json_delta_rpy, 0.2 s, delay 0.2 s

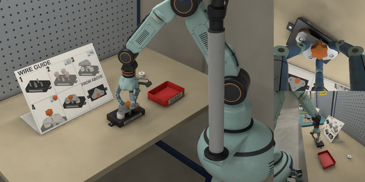R 402 139 89, 0 0 -100, 4 100 0, 45, tips 0 -31 147, 26 15 147, -26 15 146. Base. Camera -558 1183 1046, 56 -64 -53, -76 -66 -1

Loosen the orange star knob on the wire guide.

{"arm": {"rotation": {"roll": -0.1, "pitch": -0.1, "yaw": -24.5}}}
